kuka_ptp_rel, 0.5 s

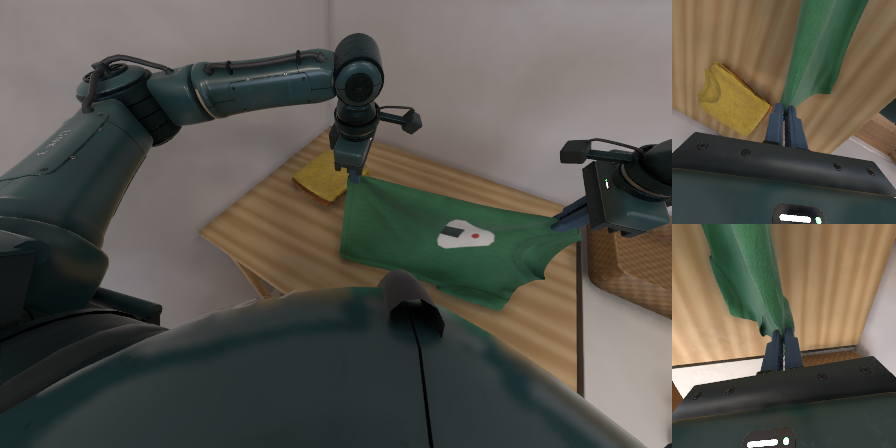R joints 109 70 -105 117 88 -81 -38, 435 -310 962, 21 -1 -98, 97 -8 21, 4. L joints 89 28 -83 104 80 -93 -19, 468 67 964, 21 -2 -98, -97 7 -21, 5. Torso joints 356. Base. Head 14 53. Camera 101 18 1276, 59 15 -79, 25 -97 0

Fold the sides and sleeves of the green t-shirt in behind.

R: PTP_REL {A1 6.20, A2 0.47, A3 5.42, A4 1.13, A5 2.91, A6 -6.39, A7 0.45}
R: GRIP(0.0)
L: PTP_REL {A1 7.48, A2 -0.17, A3 2.83, A4 1.00, A5 3.40, A6 -3.59, A7 1.00}
L: GRIP(7.0)
SET_torso({t1 -2.9})
